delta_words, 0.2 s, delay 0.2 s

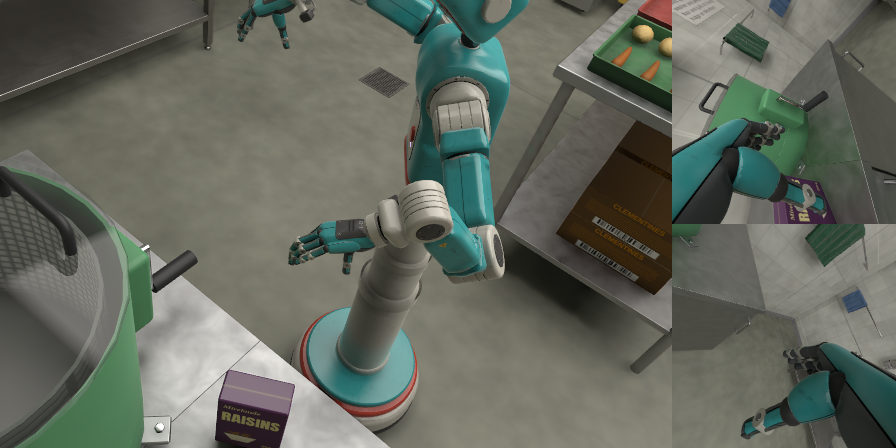R -26 539 918, 0 100 0, -100 0 5, 63, tips 10 -8 81, 14 69 82, 3 70 83, -8 70 80, -19 69 68. L 92 611 506, -24 97 -9, 97 23 -7, 63, tips 10 8 81, 14 -69 82, 3 -70 83, -8 -70 80, -19 -69 68. Camera 1698, 13 72 68, 98 -18 0

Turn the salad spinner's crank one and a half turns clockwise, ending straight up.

R right 0 tipaway 0 L left 72 down 79 away 12 tipnear 9 cw 10 tipleft 10
